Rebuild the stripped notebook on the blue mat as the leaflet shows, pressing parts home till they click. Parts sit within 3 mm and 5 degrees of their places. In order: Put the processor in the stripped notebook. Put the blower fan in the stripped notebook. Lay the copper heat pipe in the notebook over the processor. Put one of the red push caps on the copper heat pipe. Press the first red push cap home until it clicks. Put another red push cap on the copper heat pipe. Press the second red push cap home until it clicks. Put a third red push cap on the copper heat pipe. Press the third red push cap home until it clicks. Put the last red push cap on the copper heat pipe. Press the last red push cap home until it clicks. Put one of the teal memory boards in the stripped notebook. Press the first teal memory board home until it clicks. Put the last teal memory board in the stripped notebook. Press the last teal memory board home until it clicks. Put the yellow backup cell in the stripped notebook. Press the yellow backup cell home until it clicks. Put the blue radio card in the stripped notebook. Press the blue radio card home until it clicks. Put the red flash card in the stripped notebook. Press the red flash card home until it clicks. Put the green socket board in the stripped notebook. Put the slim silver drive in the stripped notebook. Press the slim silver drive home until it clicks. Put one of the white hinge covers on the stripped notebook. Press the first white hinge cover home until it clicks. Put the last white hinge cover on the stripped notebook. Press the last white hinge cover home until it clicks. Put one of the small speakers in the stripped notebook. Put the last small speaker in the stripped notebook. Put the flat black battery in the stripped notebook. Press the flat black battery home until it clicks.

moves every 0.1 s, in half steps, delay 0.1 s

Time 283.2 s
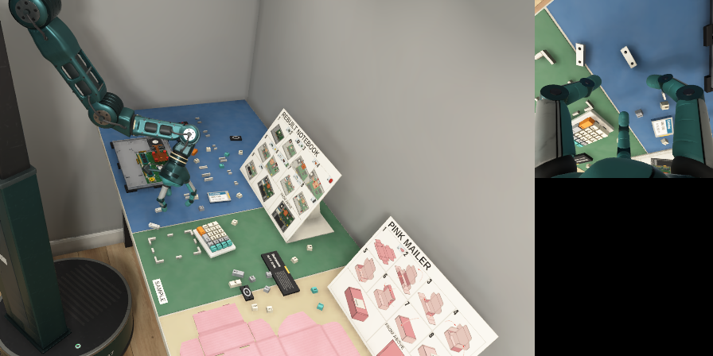C537 R460771557500600499551501586076t500454652i540523653m460523653e405700572

B504500501
R500500498 B515500492
B528500485
R505502505 B541499478
B551499473
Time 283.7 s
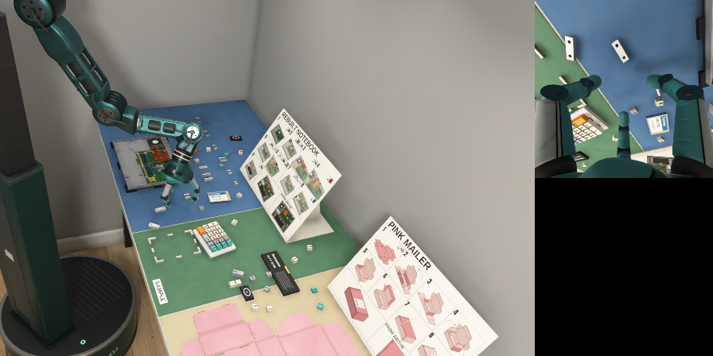C537 R464771560500600500552500585076t500454652i540523653m460523653e408701577

B559498470
R502502501 B564498468
B565498468
B562498470
B558498471
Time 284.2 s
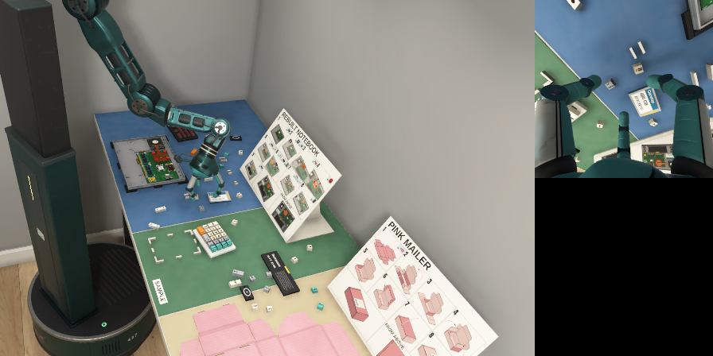C537 R484771573500600499562501579076t500454652i540523653m460523653e429700594

B550499475
B540499481
B528499486
B515500493
hold
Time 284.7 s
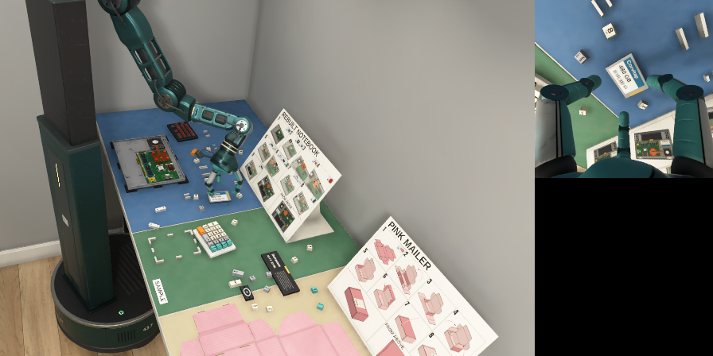C537 R499772581499600499568501573076t500454652i540523653m460523653e447700607

hold
hold
hold
R503500503
hold
